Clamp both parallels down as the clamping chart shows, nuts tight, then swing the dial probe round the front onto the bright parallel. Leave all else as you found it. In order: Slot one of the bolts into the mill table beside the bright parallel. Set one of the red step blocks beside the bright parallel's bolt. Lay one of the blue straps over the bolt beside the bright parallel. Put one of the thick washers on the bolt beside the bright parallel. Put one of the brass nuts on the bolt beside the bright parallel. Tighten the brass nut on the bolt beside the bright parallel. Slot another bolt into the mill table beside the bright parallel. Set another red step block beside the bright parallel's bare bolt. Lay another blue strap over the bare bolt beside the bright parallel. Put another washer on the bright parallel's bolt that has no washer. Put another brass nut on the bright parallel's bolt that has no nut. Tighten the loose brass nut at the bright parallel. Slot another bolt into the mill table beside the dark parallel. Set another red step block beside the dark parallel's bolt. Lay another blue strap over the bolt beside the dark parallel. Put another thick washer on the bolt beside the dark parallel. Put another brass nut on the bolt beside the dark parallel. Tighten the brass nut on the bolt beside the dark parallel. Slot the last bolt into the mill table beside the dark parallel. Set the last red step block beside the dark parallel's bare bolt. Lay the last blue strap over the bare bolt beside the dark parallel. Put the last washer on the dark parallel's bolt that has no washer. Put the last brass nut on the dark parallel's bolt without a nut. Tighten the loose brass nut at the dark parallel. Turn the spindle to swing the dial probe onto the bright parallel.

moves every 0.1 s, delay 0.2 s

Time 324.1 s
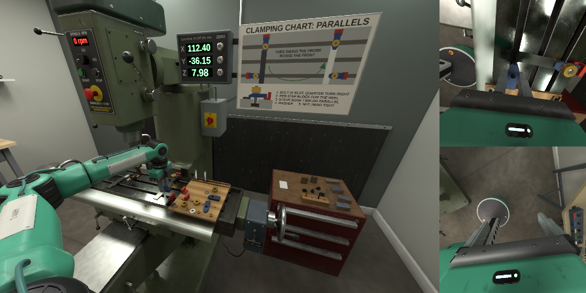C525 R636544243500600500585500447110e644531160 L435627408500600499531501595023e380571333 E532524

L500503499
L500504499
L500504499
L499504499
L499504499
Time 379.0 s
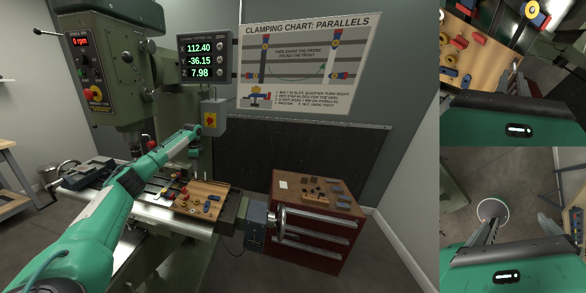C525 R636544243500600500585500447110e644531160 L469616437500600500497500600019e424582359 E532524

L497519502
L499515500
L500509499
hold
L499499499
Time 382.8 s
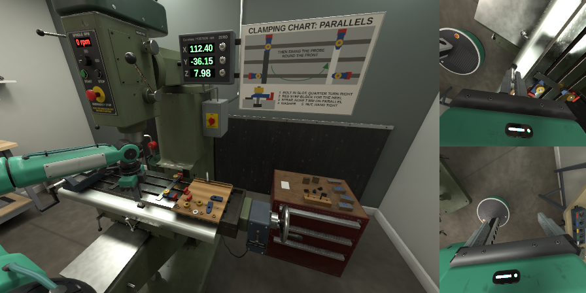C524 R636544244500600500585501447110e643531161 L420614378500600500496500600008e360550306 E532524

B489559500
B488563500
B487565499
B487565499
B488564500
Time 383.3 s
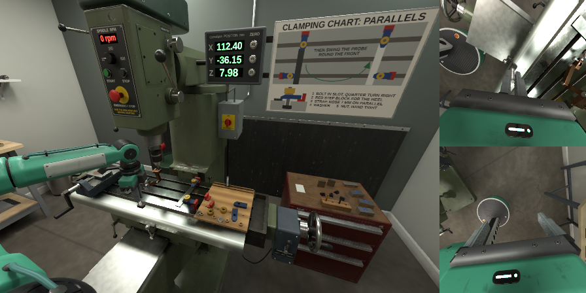C524 R636544244500600500585500447110e644531161 L420614378500600500496500600008e362549306 E532524

B489560500
B490555499
B491548499
B492539500
B494530500
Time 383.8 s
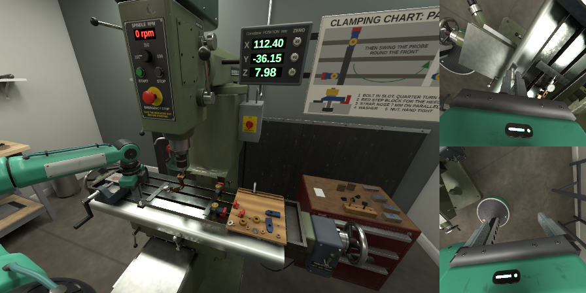C525 R637543244500600500585500447110e645531160 L420615378500600500496500600008e363550306 E532524

B496520500
hold
hold
hold
hold
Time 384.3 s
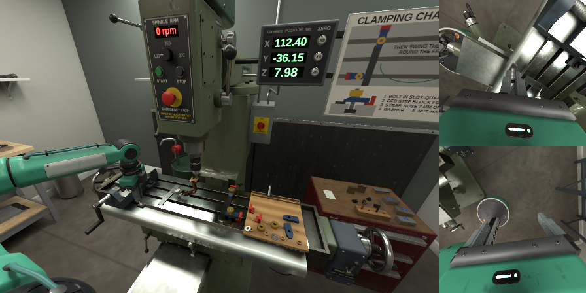C525 R637543243501600500585500447110e646531160 L421615378500600500496500600008e364550306 E532524

hold
hold
hold
hold
hold
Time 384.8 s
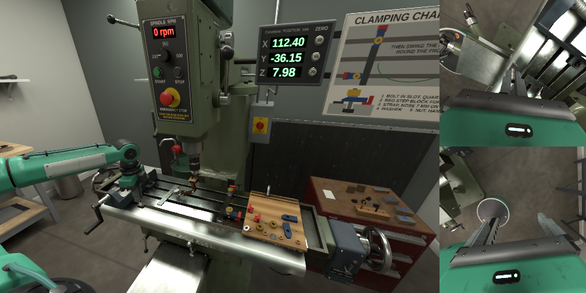C524 R636544244500600500585500447110e645531161 L420615378500600500496500600008e362549306 E532524

L506500509501500500500
L511503522
L517506536502500499500
L522507545503500499500
L526507552503500499500
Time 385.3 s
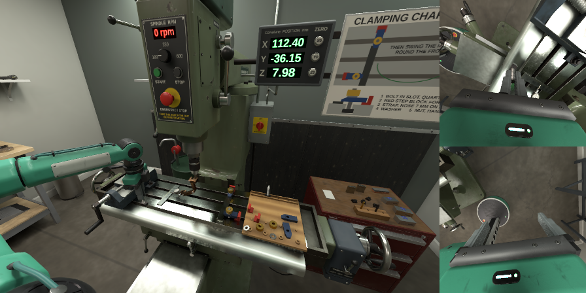C524 R636544244500600500585500447110e645531161 L422615383500600501496499600008e364554311 E532524

L529508555504500499500
L529508555504500500500
L527507553504500500500
L524505546504500500500e541522532
L520504538504500500500e535513525
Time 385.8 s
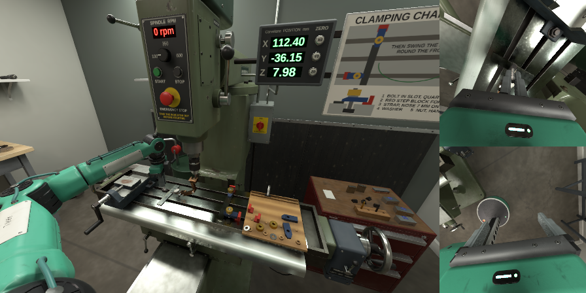C525 R636544243500600500585500447110e644531160 L436620411502600505496495600008e381577333 E532524

L514502528e527507518
L509501519502500500500
L505499510
hold
hold
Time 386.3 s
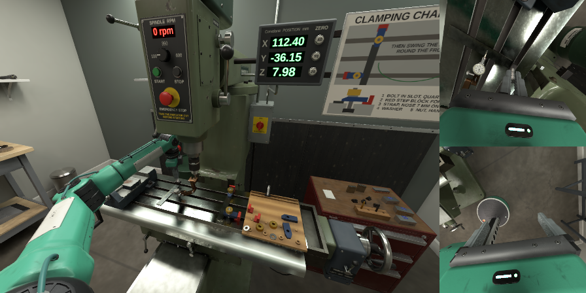C525 R636544243500600500585500447110e644531160 L446623430503600509496491600008e398585346 E532524

hold
hold
hold
hold
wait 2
L499500499
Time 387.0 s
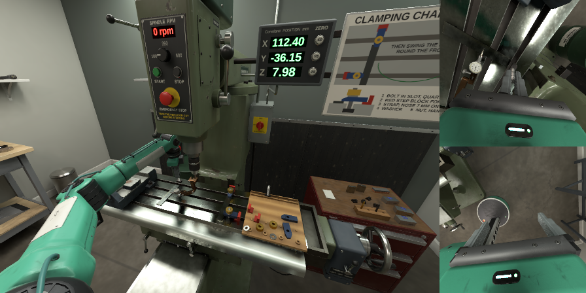C525 R636544243500600500585500447110e644531160 L446623431503599510496490599008e398585346 E532524

L498502499
L498503499500500499500
L498504499
L498504500
L498504500
L499503499
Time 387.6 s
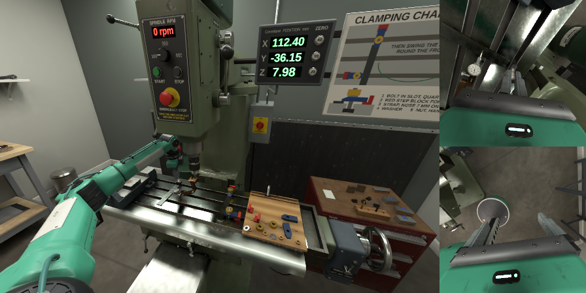C525 R636544243500600500585500447110e644531160 L445625431504599510496490599008e398585346 E532524

L500502499
L500502499
L500502498
L499502498
L499502498
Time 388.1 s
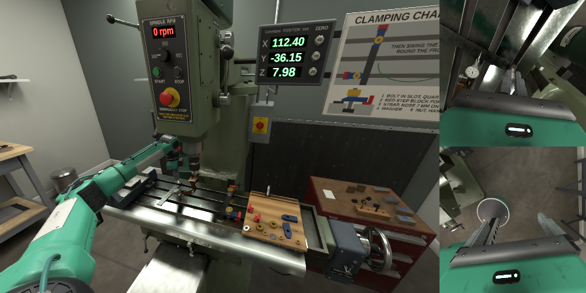C525 R636544243500600500585500447110e644531160 L445627431504599510496490599008e398586346 E532524

L499502497500501500500
L499502496
R499499499 L499503497498500500500
L499502499495499501500
L499501500493500502500
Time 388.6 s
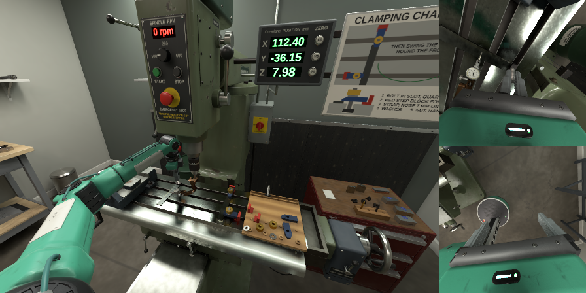C525 R636544243500600500585500447110e644531160 L445628431504599511497489599008e397586345 E532524

L500502500493500503500
L500502500495500502500
L500503500497500501500
L499503499
L500505499
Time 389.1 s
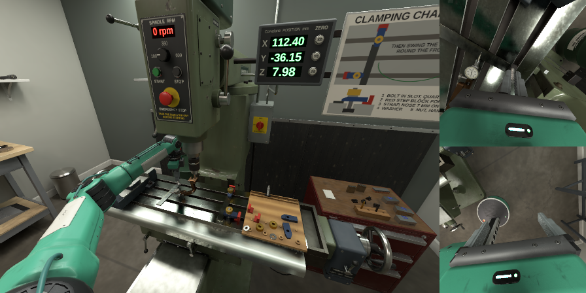C525 R636544243500600500585500447110e644531160 L445630432501600501497499600008e402587348 E532524

L500505499
L500504499
L500503499
L500503499
L500504498
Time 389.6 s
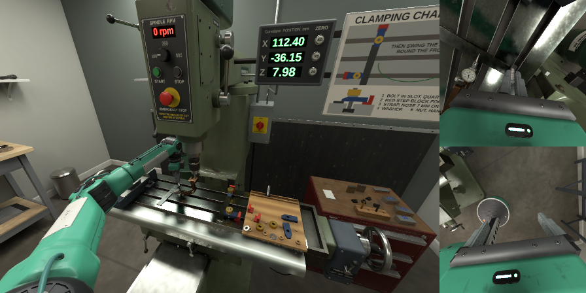C525 R636544243500600500585500447110e644531160 L445632432501600500497500600008e404588349 E532524

L500503498
L500505499
L500505499
hold
hold
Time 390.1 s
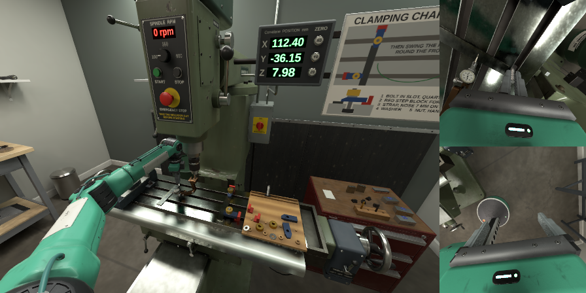C524 R636544243500600500585500447110e644531161 L445633432500600501497499600008e404588349 E532524

hold
L500503499500512499500
L500502499500525500500
L500502501500539500500
L500502501500550499500
L501502501500556499500
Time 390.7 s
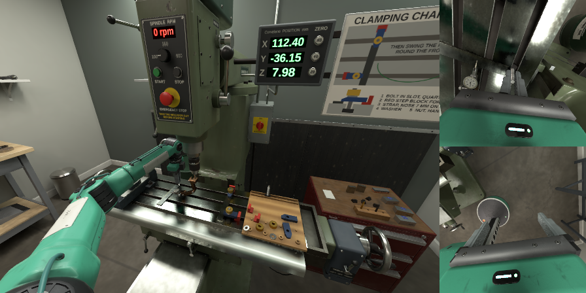C524 R636544243500600500585500447110e644531161 L445633432500600500522500598008e404588349 E532524

L501502501500557499500
L501502500500553500500
L501502500501547499500
L501502500501537499500e500497501
L501502500500529499500
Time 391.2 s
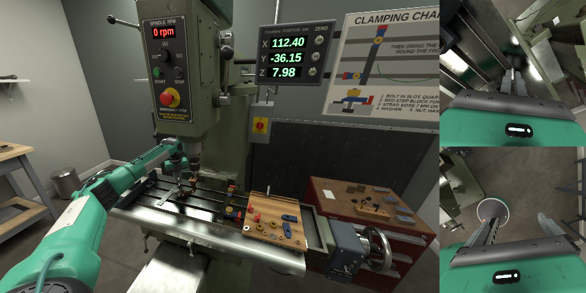C524 R636544243500600500585500447110e644531161 L446633433500600499594500535008e405587350 E532524

L502502499500520499500
L502502499500512499500
L501502500500506500500
hold
hold
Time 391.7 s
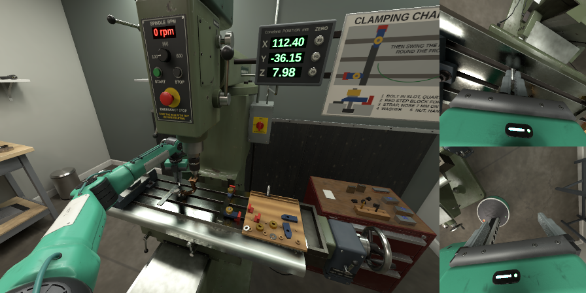C524 R636544243500600500585500447110e644531161 L446633433501600499600499496008e404586350 E532524

L500499500500500500500
hold
hold
hold
L500499499500500500500
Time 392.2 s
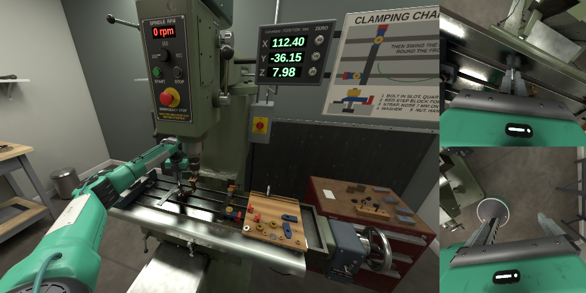C524 R636544243500600500585500447110e644531161 L446633433500600498600500495008e405585350 E532524

hold
hold
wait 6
L500499499500500500516
hold
hold
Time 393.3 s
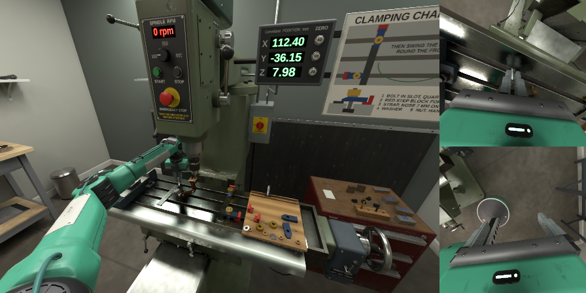C525 R636544243500600500585500447110e644531160 L446633432500600498600500495008e405585350 E532524

hold
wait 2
L499489499501501498500
L498480498502501498500
L495478493
L491482488500501500500
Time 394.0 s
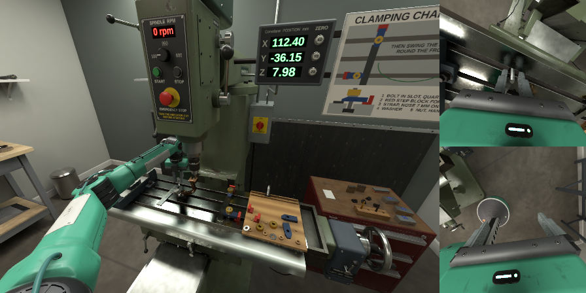C525 R636544243500600500585500447110e644531160 L445630432501600499600499495024e404584350 E532524

L482489479500502500500
L476497469500502500500
L472500457500503500500
L472500447500504499500
L475500441500504499500
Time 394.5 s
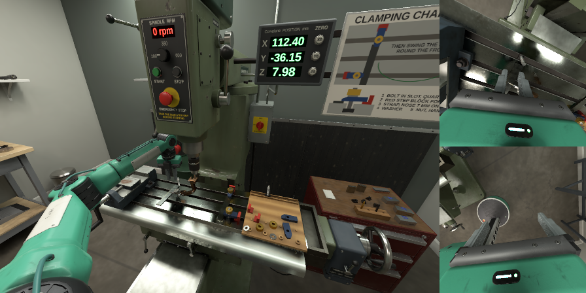C525 R636544243500600500585500447110e644531160 L439625424501600500600499492024e393581343 E532524

L480500439500504500500
L489501439500504500500
L500501441499504500500
L517501448499504499500
L533500456499504499500
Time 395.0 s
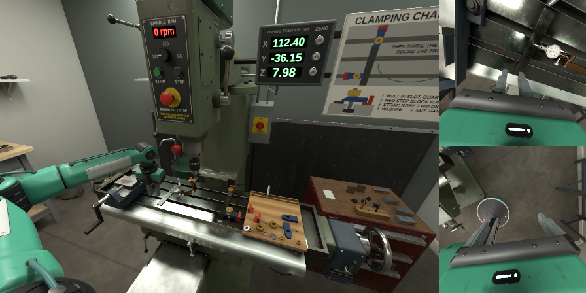C524 R636544243500600500585500447110e645531161 L428625394501600501599499485024e369564321 E532524

L547501465499504500500
L556501473500504500497
L560500477500504499500
L561500478500504499500e529536536
L561500480500504500500
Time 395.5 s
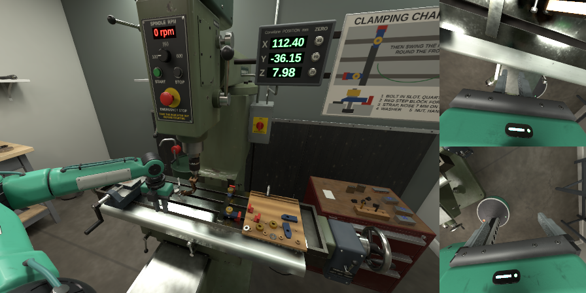C524 R636544244500600500585500447110e644531161 L450626371501600501597499477021e372568324 E532524

L562499482500504500500
L562500485500504500500
L563499489501504499500
L563500494501504499500
L563500498500504500500e564520530
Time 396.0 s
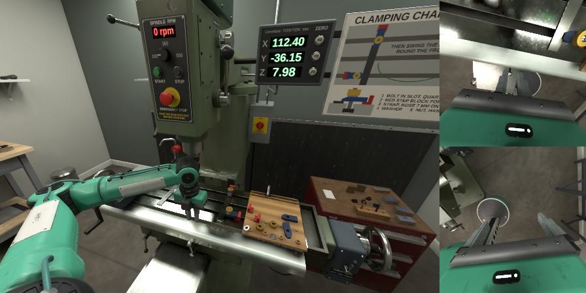C524 R636543243500600500585500447110e644531161 L483626362501600501595499469021e396587345 E532524

L562499502500504500500e562506527
L561499506501504500500e561500523
L558499509501504499500e558496518
L554499510500504499500e551491514
L546499510500503499500e545491510
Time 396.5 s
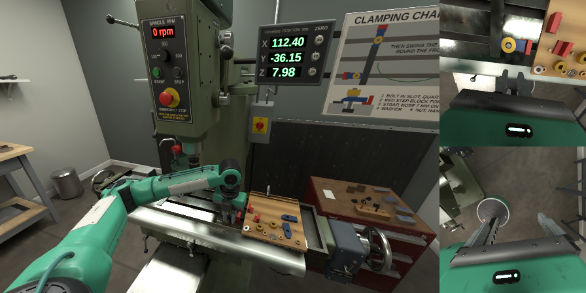C524 R636544243500600500585500447110e644531160 L514626362501600501593500463021e424592356 E532524

L537500509501503499500
L525500506
L516499504
L508499502500501500500
L503500501
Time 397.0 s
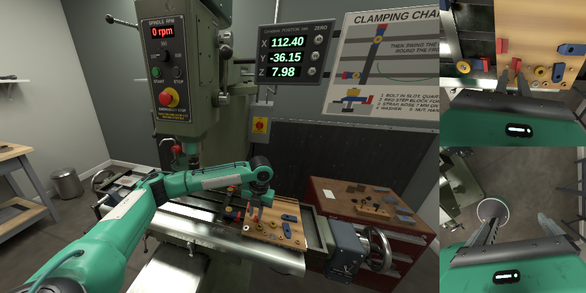C525 R636544243500600500585500447110e644531160 L538626367501600501591500458021e447589361 E532524

hold
hold
hold
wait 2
L498499500
hold
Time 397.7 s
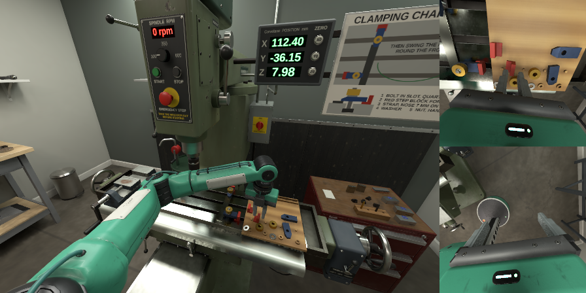C525 R636544243500600500585500447110e644531160 L540627368501600501590500457021e449589361 E532524

L498500500
hold
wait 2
L499504502499499500500
L499510504
L499512503499499500500
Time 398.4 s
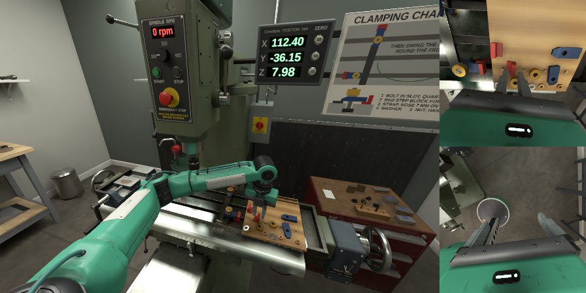C525 R636544243500600500585500447110e644531160 L540627368501600501590500457021e449589361 E532524

L499509501
L499506500
hold
hold
L499499500500500500479
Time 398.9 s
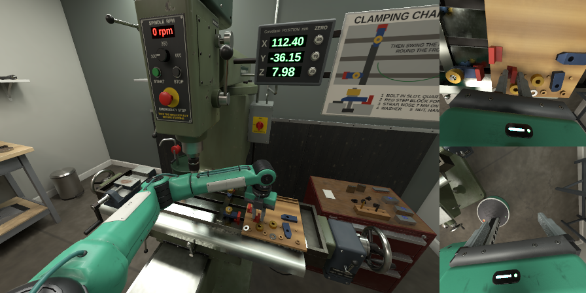C525 R636544243500600500585500447110e644531160 L540632369501600500591499458021e449591361 E532524

hold
hold
hold
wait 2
L498488499
L497478499
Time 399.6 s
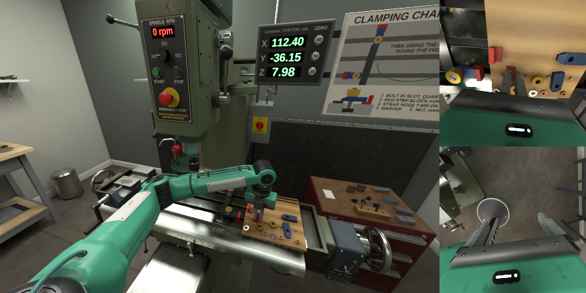C525 R636544243500600500585500447110e644531160 L540632370501600500591499458009e449591361 E532524

L489478497500499501500
L478484494500497501500e482484503
L463491491500492500500e464483501
L450496488500487500500
L441499486500484500500
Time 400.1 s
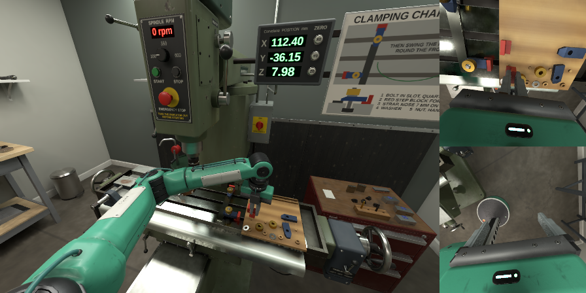C525 R636544243500600500585500447110e643531160 L534624368500600500592500462009e445586362 E532524

L437499487500483500500
L434498490499483500500
L433499492499482500500
L433499498499482500500
L433499503500482500500
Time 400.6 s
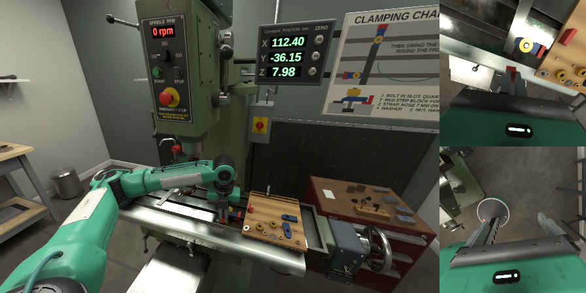C525 R636544243500600500585500447110e644531160 L499623361500600501600500495009e407582352 E532524

L433499508500482501500
L434499512500482501500
L436498516500482500500
L437498518500482500500
L437498519500483500500
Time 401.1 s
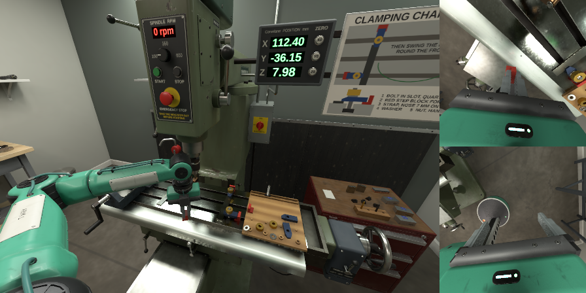C524 R636543243500600500585500447110e644531161 L463623367500600500596500528009e378571331 E532524

L438498520500483500500
L442498525500483500500
L448498532500483501500
L464499542500484501500
L480499549501484500500
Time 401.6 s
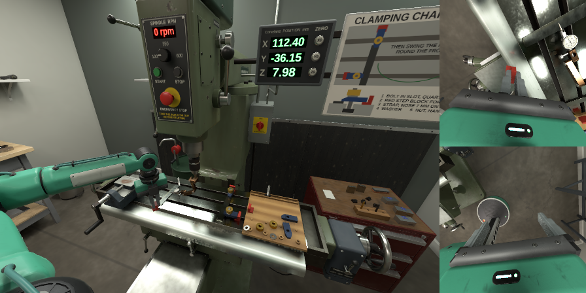C524 R636543244500600500585500447110e645531161 L434622379500600500583500555009e366562316 E532524

L498499554501484500500
L511499557500484501500
L520499559500484501500e541524547
L525499559501483501500e547518546
L531497558502482501500e554515546
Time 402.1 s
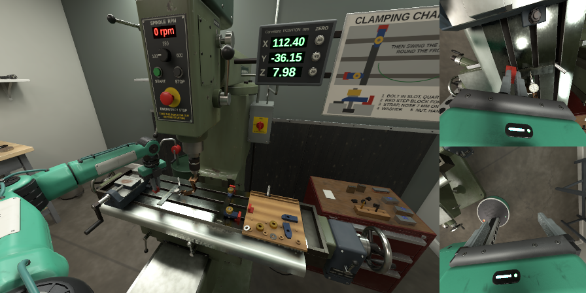C524 R636543244500600500585500447110e645531161 L429622407500600499563501578009e375569328 E532524

L535498554501483500500e559513543
L534498547501485500500e558507537
L531499538501487501500
L523506526501492501500
L515513515
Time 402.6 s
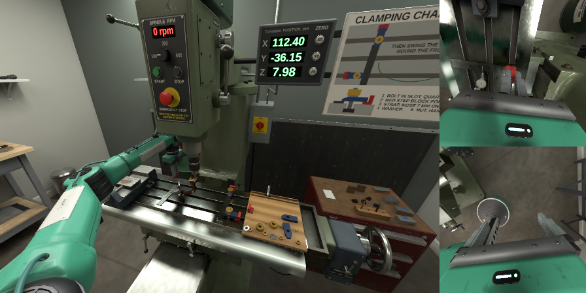C525 R636544243500600500585500447110e644531160 L445623438500600499534501594009e408577353 E532524

L508516507501499500500
L503515502
L501509499
L501504498
hold
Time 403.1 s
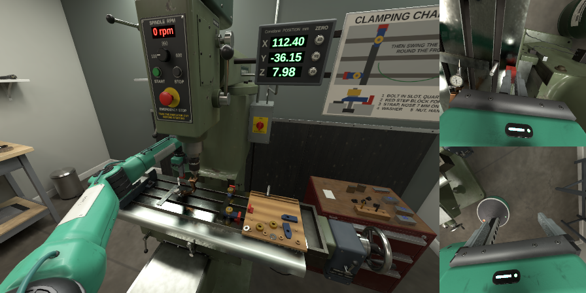C525 R636544243500600500585500447110e644531160 L449631442500600500531500595009e415579356 E532524

hold
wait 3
L501498498
hold
hold
L500498499
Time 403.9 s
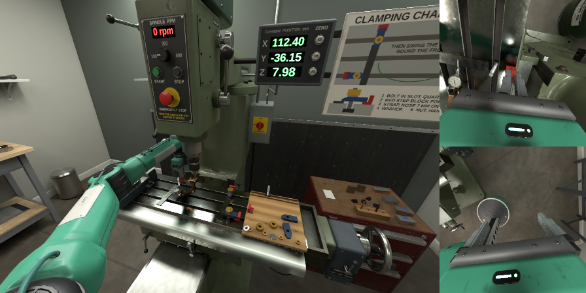C525 R636544243500600500585500447110e644531160 L449631442500600500531500595009e415580356 E532524

hold
L500499499
L500503499
L499507499
L499508499
L500506499
L500503499
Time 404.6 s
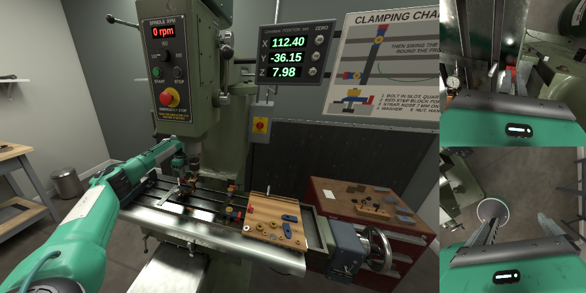C525 R636544243500600500585500447110e644531160 L449633442500600500531500595009e415581356 E532524

hold
hold
hold
L499500499500500500510
hold
L500499499
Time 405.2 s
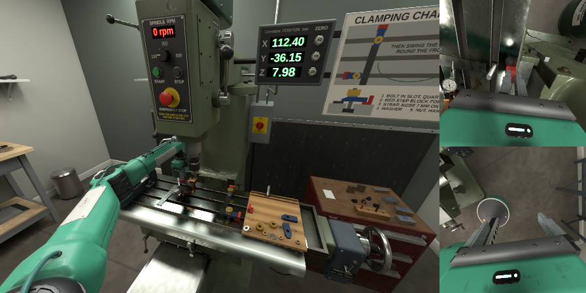C525 R636544243500600500585500447110e644531160 L450635442500600500531500595011e415581356 E532524

hold
hold
hold
L499487498
L499476498
L497473494
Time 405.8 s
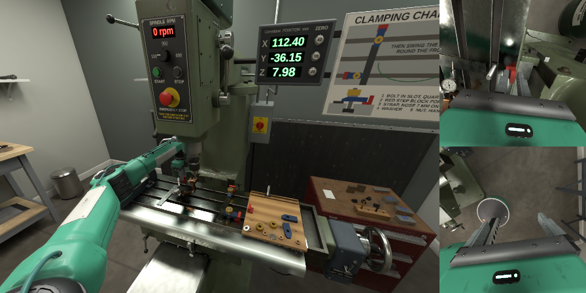C525 R636544243500600500585500447110e644531160 L450634442500600500531500595019e415581356 E532524

L494477489500499500500
L486486478500495500500
L478495467500491500503e459497479
L471499456500488500500
L468500448500485499500
